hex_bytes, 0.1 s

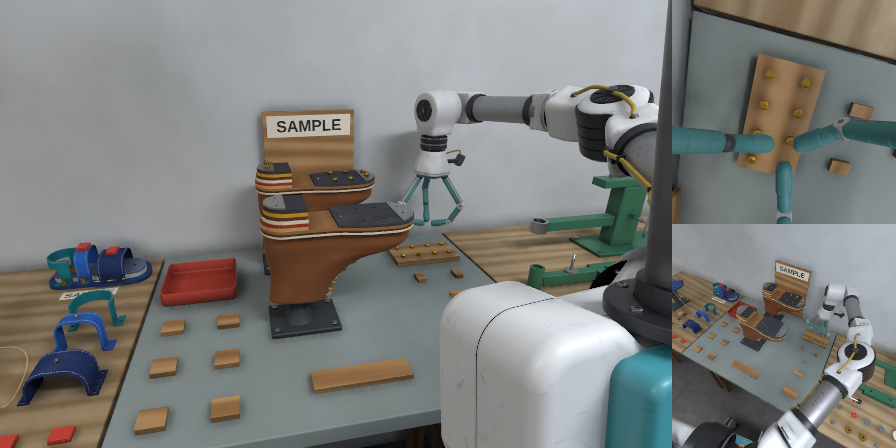R 220 414 959, 0 100 -1, -7 -1 -100, 19, tips 0 -16 167, 14 8 167, -14 8 167. Base. Camera 485, 0 38 93, 100 0 0

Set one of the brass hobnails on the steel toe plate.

879799897801801787E2B800800800800800800800800800800800800
